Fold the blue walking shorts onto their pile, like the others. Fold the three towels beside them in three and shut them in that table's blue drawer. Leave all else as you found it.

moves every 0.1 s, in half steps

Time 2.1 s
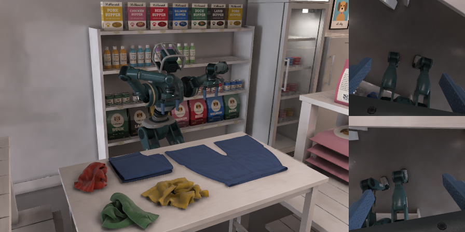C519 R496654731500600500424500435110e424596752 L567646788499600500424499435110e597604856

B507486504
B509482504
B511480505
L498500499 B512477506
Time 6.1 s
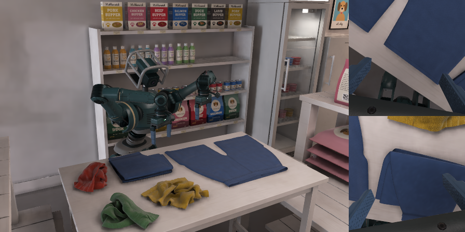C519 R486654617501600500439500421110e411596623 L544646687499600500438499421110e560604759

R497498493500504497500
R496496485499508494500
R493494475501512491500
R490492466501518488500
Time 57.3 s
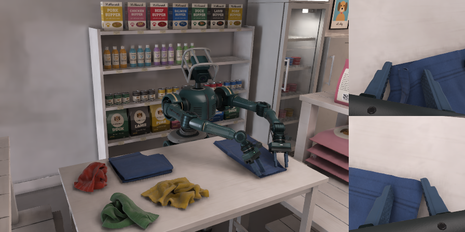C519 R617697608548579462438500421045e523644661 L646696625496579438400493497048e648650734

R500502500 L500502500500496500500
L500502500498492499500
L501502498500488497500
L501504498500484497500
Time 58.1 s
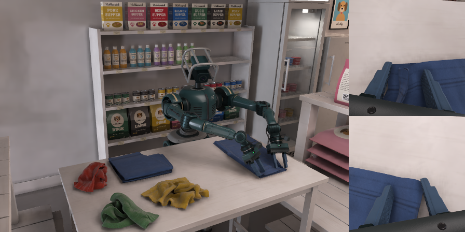C519 R617697608548579462438500422045e523644661 L646697625508578438402494481047e647648733

hold
L500502500500498500500
hold
hold
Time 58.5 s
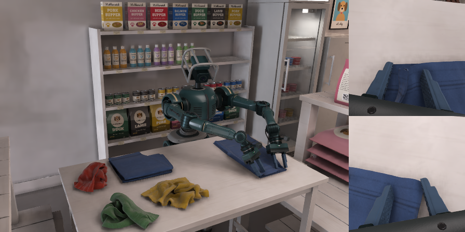C519 R617697608548579462438500422045e523644661 L646697625509579439403495478045e647648733

hold
L500500500500500500503
hold
hold
L500500500500500500497
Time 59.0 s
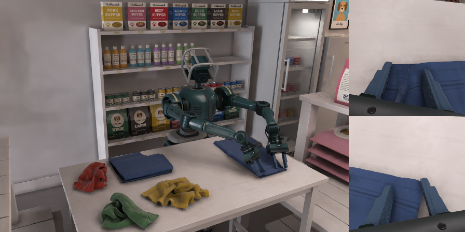C519 R617697608548579462438500422045e523644661 L646697625509579439403495478048e647648733

R500502500
L498502499
R500504500 L497506500
R500506500 L496508499
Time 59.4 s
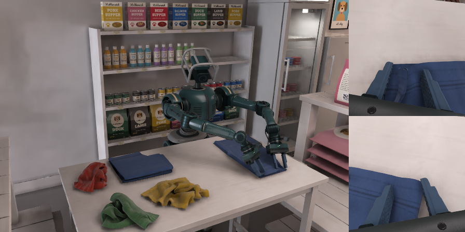C519 R617697608548579462438500421045e523645661 L646697624509579439403495478045e647648733

R500506500 L496506499
hold
L498504499500500500503
R501504498 L500504500
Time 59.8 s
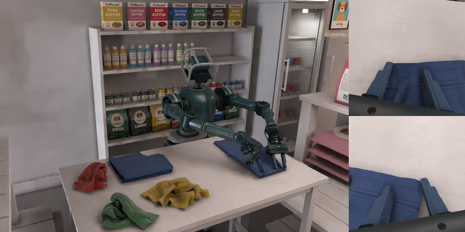C519 R617698608548579462438500422044e523645661 L646698624510578439403495478046e647648733

hold
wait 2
R500504500 L500504500
R500506500500502500495 L500506500500502500495
hold
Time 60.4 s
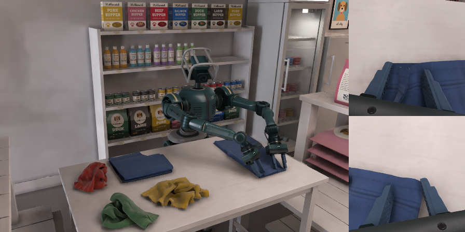C519 R617698609549579462438500422040e523645661 L646698624509578438402494478044e647649733

L500506500
hold
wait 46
R500506497499500502496 L500506500503500500495
hold
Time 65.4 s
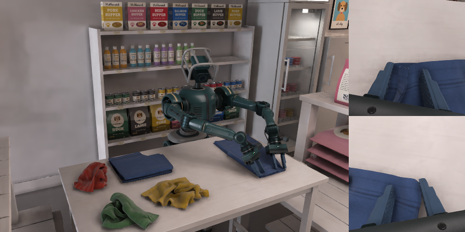C519 R617698609549578462438500422038e523645661 L645698624509578438402494479039e647649733

R501506498
R500506497500500500497
hold
hold
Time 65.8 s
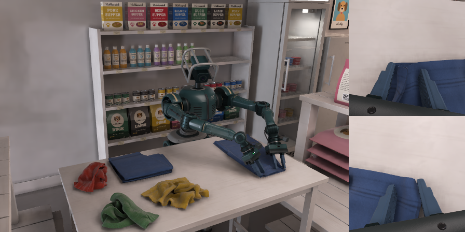C519 R617698609549578462438501422034e522645661 L645698624509578438402494479038e647649733

L503506500
R498506496499500502497 L503506500501500498495
hold
R498506496 L503506500
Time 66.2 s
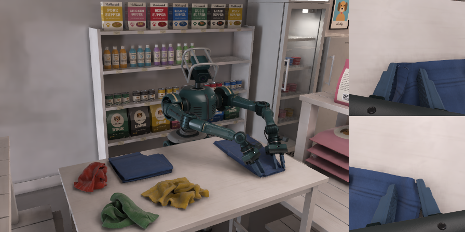C519 R617698609550578462438501421032e522645661 L645698624509578438402494479034e647649733

R498506496500502503500
R498506496500502503495 L503506500501498498494
hold
R498506496
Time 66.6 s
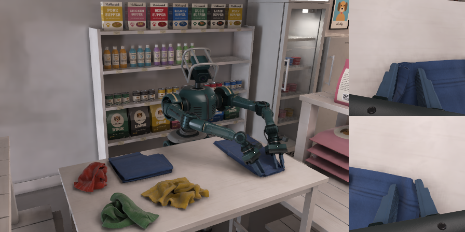C519 R617698609549578462438501422028e523645661 L645698624509578438403495478029e647648732

hold
R498506496499500502495 L503506500503500500495
hold
R498506496
L503506500500500500500
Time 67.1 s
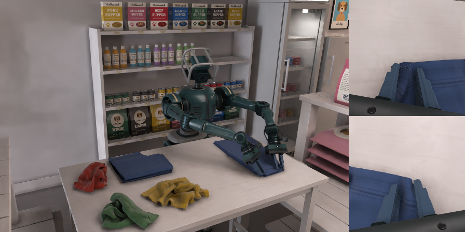C519 R618698609549578462438501422023e523645661 L645698624509579439402495479024e646648732

R498506496500500503494 L503506500500500500495
hold
hold
R498506496499502502500
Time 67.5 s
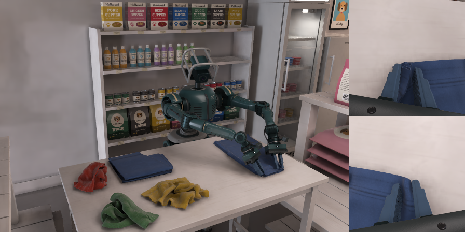C519 R618698609549579462438501421018e523645661 L644698624509578438402494479020e647649732

R500506497499502502495 L503506500501500498494
hold
hold
hold
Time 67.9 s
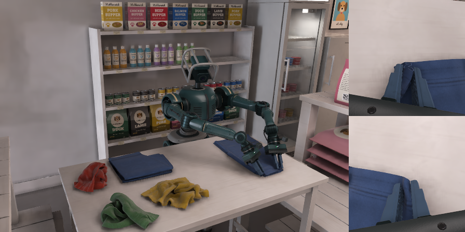C519 R618698610549578462438500422014e523645662 L644698624509578438402495479015e647648732

R498506496500500500495 L504506501501498498495
hold
hold
hold
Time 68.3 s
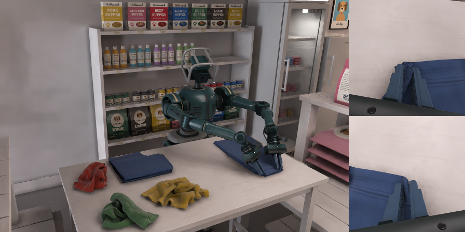C519 R618698610550578462438501421011e523645661 L644698624509578438402495479013e647648732

R498506496500502503497 L507506500503500500495
R498506496500502503497 L506506499
hold
hold
hold
hold
R498508496
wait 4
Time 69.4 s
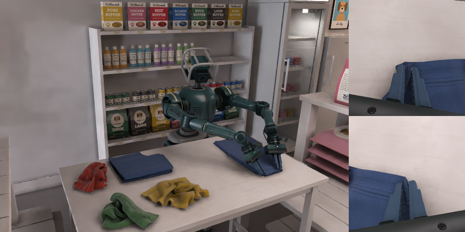C519 R618698610549578462438501422009e523645662 L644698624509578439402495479009e646648732

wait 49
R497500498499500502500 L505500503
R494492501 L504492505498500499500
R495482504498502499500 L501480508497500498500
R494470508497502498500 L497468510497500498500
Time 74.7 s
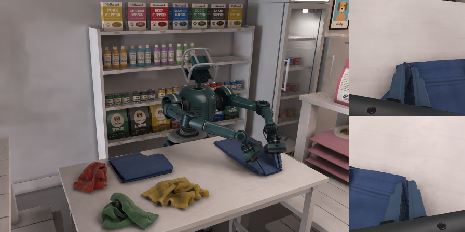C519 R618696611549578461438501422008e522643661 L643696625509578438402495479008e648647733

R491460513497502498500 L495458514497502498500
R490456515497502498500 L494454515495502497500
R489458519495502497500 L492454519495502497500
R489458519496502495500 L490456520495502497500
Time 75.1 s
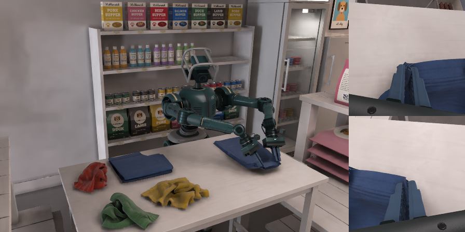C519 R616688614551576458437500423008e517638660 L642687628510575435402496481008e651642737

R488458521498502496500 L488458521497502498500
R487460522 L489460522497502498500
R487462525497502498500 L488460523496502499500
R487462525e477466501 L487460525496502499500
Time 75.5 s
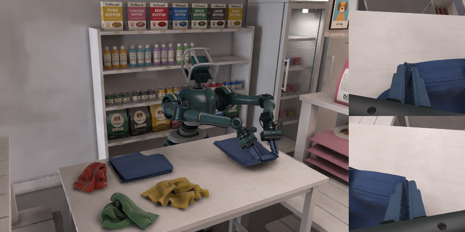C519 R614679619552573456436500424007e512632660 L639679633510573433402497482008e655638742

R486462527497500498500 L486462527497502498500e517486527
R485462528498500496500 L485462528497502498500
R484466530498502496500 L485464528496502499500
R484464530498502496500 L485462528496502499500
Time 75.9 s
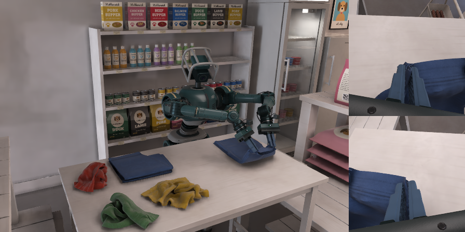C519 R611671625554571454435500424007e507626660 L636671639509571430401497484008e658635747

R484464533 L482464532496502499500
R481466533497502498500 L481464533496502499500
R483466534 L481466533497502498500
R482468536497500498500 L483468534497502498500
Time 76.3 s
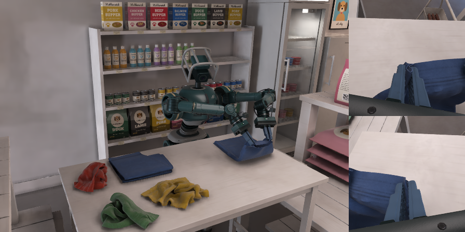C519 R607664632554569452434500425007e502621661 L632663646509569428401498485008e661631752

R484472533498500496500 L484472533498502499500
R485476528 L485476528497502500500
R487482522498502499500 L487482522497502500500
R491488516 L491488516498502499500
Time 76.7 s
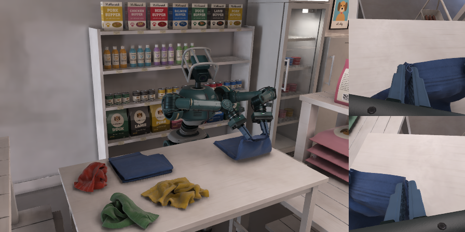C519 R604659638556567451434500425007e498618662 L629658652508567426401498487008e663629757

R497494508 L496494509
hold
L500500500
hold
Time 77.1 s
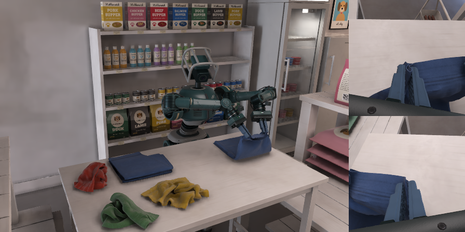C519 R604658639556567450434500425007e498618662 L629658653508567426401498487008e663629757

hold
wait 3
R499500502
hold
hold
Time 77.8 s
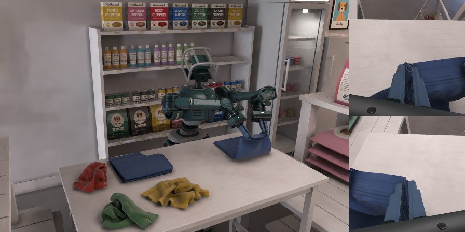C519 R604658639556567450434500425007e498618662 L629658653508567426401498487008e663629757

hold
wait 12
B498500500
B490500500
B477501500
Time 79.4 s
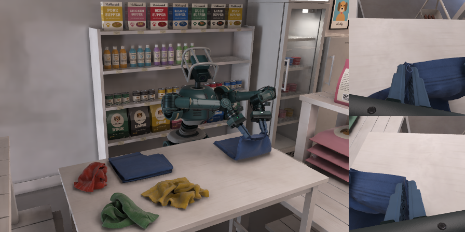C519 R603658641555567451434500425007e497618663 L628658655508567426401498487008e662629758

B462502500
B450503500
B442503500
B438503499
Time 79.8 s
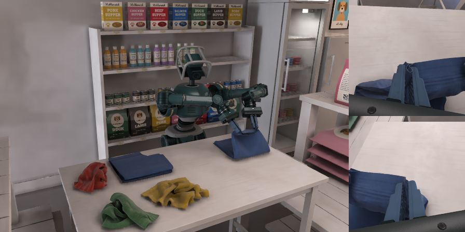C519 R593658660556567450434500425007e489618680 L618658674508567426401498487008e654629776

B439503499
B444503500
B453503500
B466502500
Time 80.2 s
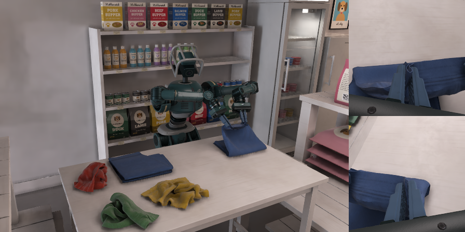C519 R583657681556567450433500425007e478618702 L608657695508567426401498487008e643629797

B480501500
hold
hold
hold
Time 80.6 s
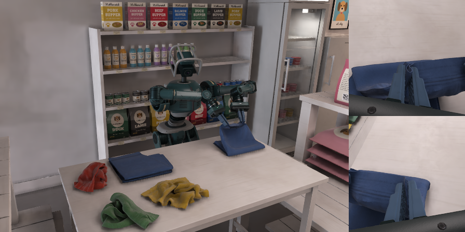C519 R582658683555567450433500425007e476618706 L607658697508567426401498487008e641629801

hold
hold
hold
hold
hold
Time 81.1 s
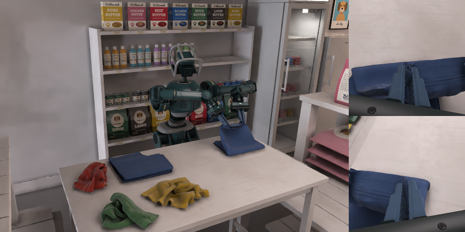C519 R582658683555567450433500425007e476618706 L607658697508567426401498487008e641629801

R499500502 L499500502
R497504505 L498504506
R493508513 L493508513
R489512522 L489512522
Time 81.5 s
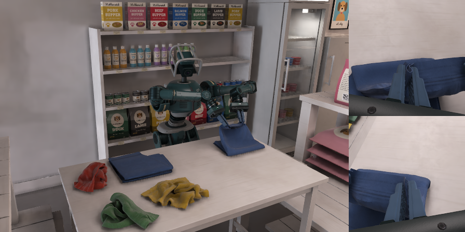C519 R581659685556567450434500425007e475618706 L606659699508567426401498487008e641629802

R485516528498500499500 L486516527498500499500
R481522533 L484522533
R479528537 L482526536497500500500
R480530538500498497500 L480528538497502500500
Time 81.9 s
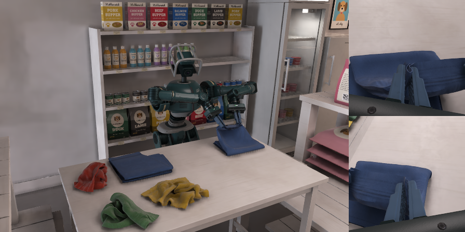C519 R577664692556566450434500425007e473619706 L602664706508565425401498487008e644631806

R480530538 L482530539
R480530538 L482532536498500499500
R480530538498500499500 L482532536498500499500
R480532535 L482532536
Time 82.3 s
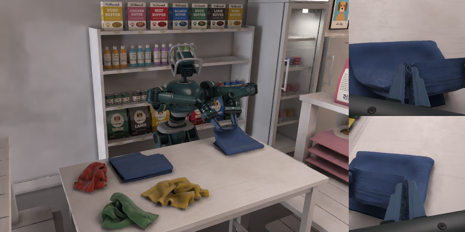C519 R573670700558564449434500425007e471621705 L599670714508564424401499488008e646635809

R481532533 L483532534
R481532533 L482534532498500499500
R481536533498500499500 L482536532
R482538532e510514497 L482536532498500499500
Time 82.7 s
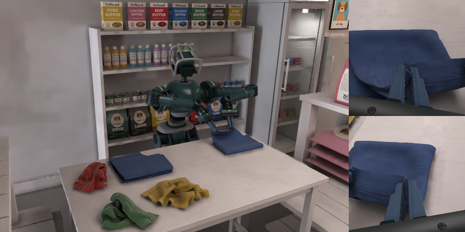C519 R570678707558563449434500425007e471625704 L595677720509563423401499488008e647638812

R482536532e510512497 L482536532
R484536533498500499500e511516495 L484538533498500499500
R484538530 L485538531
R486536527 L486536527498502499500
